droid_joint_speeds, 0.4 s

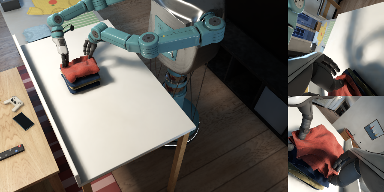R joints 73 34 -58 54 100 -68 -72, 625 -238 102, 16 5 -99, 24 97 8, 23, tips 15 28 125, 21 66 126, 4 66 125. L joints 87 -19 -93 52 -99 49 143, 488 -225 101, 39 5 -92, 19 97 13, 24, tips 15 -28 124, 21 -66 125, 4 -66 125. Torso joints 329. Base. Camera 970 911 1171, -40 -51 -76, -81 59 3

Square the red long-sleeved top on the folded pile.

[0.01, 0.01, 0.00, 0.00, 0.00, -0.02, 0.01, 0.72, 0.000, 0.000, 0.000, 0.000, 0.000, 0.000, 0.000, 0.000, 0.000, 0.01, 0.00, 0.01, 0.01, 0.00, 0.01, 0.01, 0.73, 0.000, 0.000, 0.000, 0.000, 0.000, 0.000, 0.000, 0.000, 0.000, 0.000, 0.000, 0.000, 0.000]
